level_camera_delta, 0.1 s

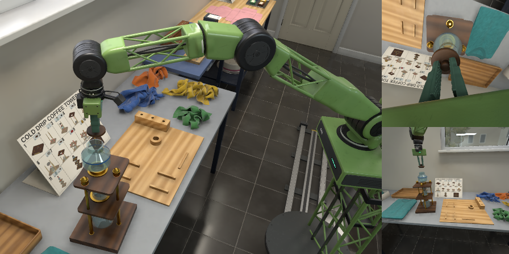R -225 699 816, 0 100 0, 16 0 -99, 18. Base. Camera 1189, 7 63 78, 99 -10 0

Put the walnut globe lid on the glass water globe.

R496523494500499500482 B500500500
